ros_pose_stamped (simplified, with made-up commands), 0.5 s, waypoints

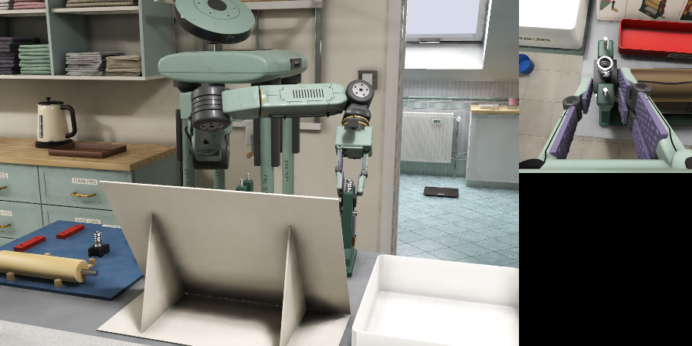R 550 492 1039, 66 7 -75, 10 -99 -1, 31. Base. Camera 1814 730 1358, -92 -33 -22, -34 94 -1
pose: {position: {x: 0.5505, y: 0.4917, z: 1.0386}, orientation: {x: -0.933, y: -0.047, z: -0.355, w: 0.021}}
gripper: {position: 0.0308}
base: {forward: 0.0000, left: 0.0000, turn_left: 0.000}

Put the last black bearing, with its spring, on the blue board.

pose: {position: {x: 0.5508, y: 0.4917, z: 1.0969}, orientation: {x: -0.933, y: -0.047, z: -0.357, w: 0.021}}
gripper: {position: 0.0003}
base: {forward: 0.0000, left: -0.0002, turn_left: 0.000}
